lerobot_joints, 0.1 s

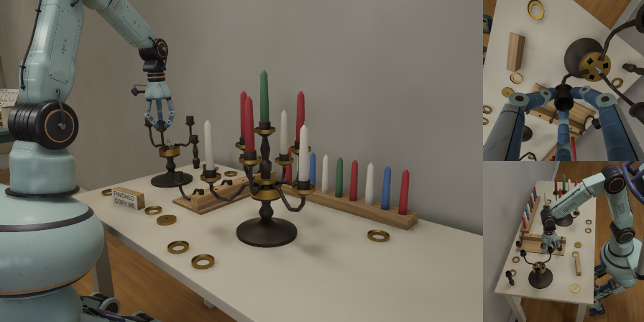R joints -4 4 111 -1 53 19, 398 27 961, 1 -1 -100, 97 -25 2, 23, tips 0 -19 146, 17 10 146, -16 9 146. Torso joints 189. Base. Camera -556 -895 1172, 82 51 -26, 52 -85 -3
{"j1.pos": -4.2, "j2.pos": 4.1, "j3.pos": 111.4, "j4.pos": -1.4, "j5.pos": 53.0, "j6.pos": 19.4, "grip.pos": 16, "thumb_x.pos": 0.0, "thumb_y.pos": -19.5, "thumb_z.pos": 145.7, "index_x.pos": 17.5, "index_y.pos": 10.2, "index_z.pos": 146.4, "middle_x.pos": -15.6, "middle_y.pos": 9.3, "middle_z.pos": 146.4, "t1.pos": 188.8, "forward.pos": 0.0, "left.pos": 0.0, "turn_left.pos": 0.0}

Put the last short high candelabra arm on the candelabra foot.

{"j1.pos": -4.2, "j2.pos": 4.1, "j3.pos": 111.5, "j4.pos": -1.4, "j5.pos": 53.0, "j6.pos": 19.4, "grip.pos": 6, "thumb_x.pos": 0.0, "thumb_y.pos": -20.5, "thumb_z.pos": 145.7, "index_x.pos": 16.5, "index_y.pos": 10.2, "index_z.pos": 146.4, "middle_x.pos": -14.6, "middle_y.pos": 9.3, "middle_z.pos": 146.4, "t1.pos": 188.8, "forward.pos": -0.2, "left.pos": -0.1, "turn_left.pos": 0.0}
